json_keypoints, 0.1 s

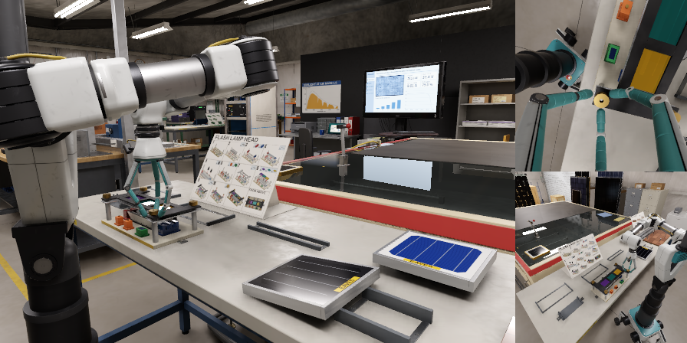R 222 166 100, 0 0 -100, 98 21 0, 33, tips 0 -23 199, 19 11 199, -20 11 200. Base. Camera 181 -804 374, 33 93 -18, 94 -34 -2
{"arm": {"points": [222.5, 165.8, 220.1, 196.3, 160.4, 100.2, 248.0, 171.2, 100.0], "thumb": [0.0, -23.0, 199.3], "index": [19.4, 11.4, 199.0], "middle": [-20.0, 11.1, 199.7]}, "base": [0.0, 0.0, 0.000]}

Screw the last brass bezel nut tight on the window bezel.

{"arm": {"points": [222.0, 166.3, 220.5, 204.2, 146.4, 100.6, 238.9, 186.1, 100.4], "thumb": [0.0, -22.4, 199.2], "index": [19.7, 11.3, 199.0], "middle": [-20.0, 10.6, 199.6]}}
